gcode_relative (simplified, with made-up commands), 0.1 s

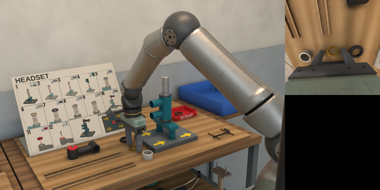R 593 115 26, 0 0 -100, 100 -1 0, 62. Camera -395 664 581, 82 -49 -30, -52 -85 -3

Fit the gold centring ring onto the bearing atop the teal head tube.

G91 G1 X0.0 Y0.0 Z0.0 A0.0 B0.0 C0.0 S26.5
